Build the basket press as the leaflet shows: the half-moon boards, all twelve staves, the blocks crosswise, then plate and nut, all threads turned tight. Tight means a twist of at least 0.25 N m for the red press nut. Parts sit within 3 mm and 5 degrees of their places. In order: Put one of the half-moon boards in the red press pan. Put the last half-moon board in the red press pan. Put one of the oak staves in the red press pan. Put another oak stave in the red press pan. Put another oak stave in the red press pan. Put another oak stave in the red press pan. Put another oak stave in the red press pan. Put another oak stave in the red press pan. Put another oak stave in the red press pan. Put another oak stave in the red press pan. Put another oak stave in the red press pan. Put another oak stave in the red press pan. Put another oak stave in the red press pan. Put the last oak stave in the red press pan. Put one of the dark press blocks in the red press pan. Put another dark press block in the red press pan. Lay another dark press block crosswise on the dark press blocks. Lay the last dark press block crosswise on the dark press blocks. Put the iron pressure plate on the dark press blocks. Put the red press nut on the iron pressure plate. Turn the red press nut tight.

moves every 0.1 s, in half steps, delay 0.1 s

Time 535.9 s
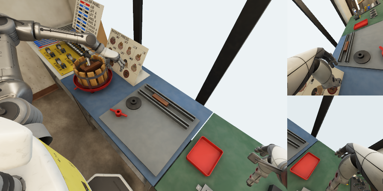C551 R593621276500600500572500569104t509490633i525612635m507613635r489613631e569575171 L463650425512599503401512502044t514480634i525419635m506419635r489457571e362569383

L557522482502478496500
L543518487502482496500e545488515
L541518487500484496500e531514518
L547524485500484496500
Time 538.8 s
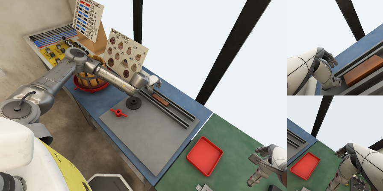C551 R593621276500600500572500570104t509490633i525612635m507613635r489613631e569575171 L526682412514598515432521430044t514480634i525419635m506419635r489457571e415612396

L523512477e532520492
L530502468e538516492
L541498457e549516489
L549498453e557512486
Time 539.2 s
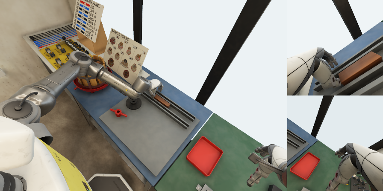C551 R593621276500600500572500570104t509490633i525612635m507613635r489613631e569575171 L529686409515598515432521430044t514480634i525419635m506419635r489457571e420616395

L553496451
L551498451
L551498449
L551498449e565512476
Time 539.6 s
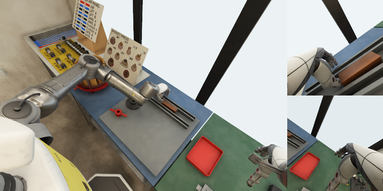C551 R593621276500600500572500569104t509490633i525612635m507613635r489613631e569575171 L540686399515598515432521430044t514480634i525419635m506419635r489457571e431619392

L551498449e566508474
L551498451e562508472
L551498451e562508470
L551496451
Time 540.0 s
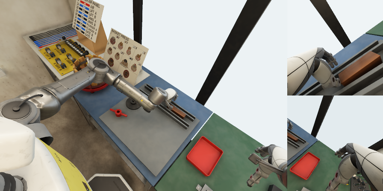C551 R593621276500600500572500570104t509490633i525612635m507613635r489613631e569575171 L553686387514598515432521430044t514480634i525419635m506419635r489457571e444621387

L551496449
L551498449
L551498449
L547496453e554502461
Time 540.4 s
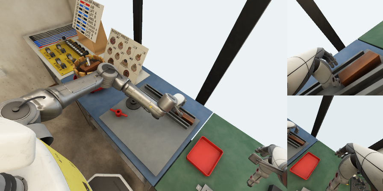C551 R593621276500600500572500569104t509490633i525612635m507613635r489613631e569575171 L563686378514598515432521430044t514480634i525419635m506419635r489457571e456623380

L532482468
L517470479
L514466475500498502500
L520470461498498506500
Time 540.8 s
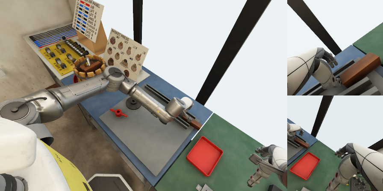C551 R594621276500600500572500569104t509490633i525612635m507613635r489613631e569575171 L572683369514598515432521430045t514480634i525419635m506419635r489457571e464621374

L534480436497500510500e557484452
L545488417497500512500e572486433
L543492419497500512500e570490430
L532494438497498508500e549494443
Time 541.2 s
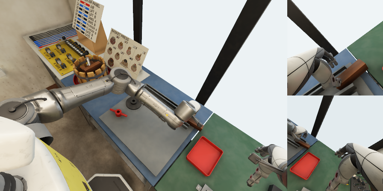C551 R593621276500600500572500569104t509490633i525612635m507613635r489613631e569575171 L579679357508599513431515429045t514480634i525419635m506419635r489457571e474618366

L514494467
hold
L496498502500500500500
hold
